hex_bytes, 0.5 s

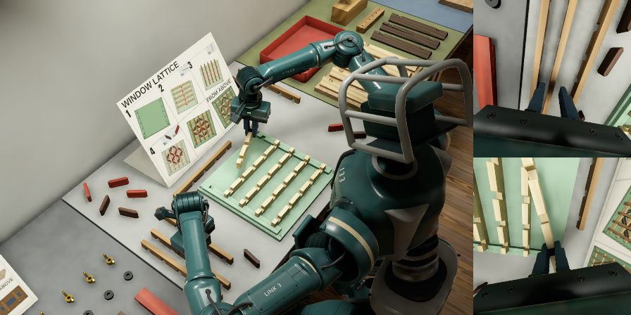R 30 1076 1087, 3 100 3, -96 2 30, 12. L -119 1103 669, 0 100 -1, 62 0 79, 28. Base. Camera 1161, -1 74 67, 100 1 0

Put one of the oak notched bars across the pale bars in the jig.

AD08B584880E7E8BC1FFF800800800800800800BFC800800800
